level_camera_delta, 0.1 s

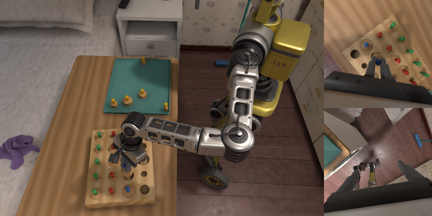R 201 673 1188, 0 100 0, 46 0 89, 110. L -131 793 336, -22 95 -21, -71 0 70, 14. Base. Camera 923, -1 80 60, 100 1 0

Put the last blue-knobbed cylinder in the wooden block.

R500500500 L501511496499499500486 B500500500
